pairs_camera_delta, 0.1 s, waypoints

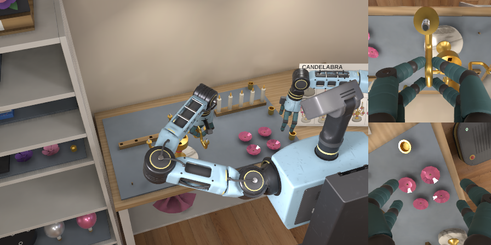R 439 -8 1622, -7 72 69, -12 68 -73, 88, tips 19 -52 131, 19 52 132, -19 51 131, -19 -52 132. L 58 30 1462, -6 55 84, -95 22 -21, 5, tips 18 9 130, 19 -12 130, -19 -11 131, -19 10 130. Base. Camera 1285, -3 -73 -68

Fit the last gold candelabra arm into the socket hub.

R: position x=-1 y=+0 z=+1 grip=+1 thumb thumb_x=+0 thumb_y=+0 thumb_z=+0 index index_x=+0 index_y=+1 index_z=+0 middle middle_x=+0 middle_y=+1 middle_z=+1 ring ring_x=+0 ring_y=+0 ring_z=+0 | L: position x=-65 y=+27 z=+44 rotation rx=-0.2 ry=+0.8 rz=+0.2 grip=-5 thumb thumb_x=+0 thumb_y=-14 thumb_z=-7 index index_x=+0 index_y=+22 index_z=-12 middle middle_x=+0 middle_y=+24 middle_z=-12 ring ring_x=+0 ring_y=-23 ring_z=-13 | base forward=+0 left=+0 turn_left=+0.0
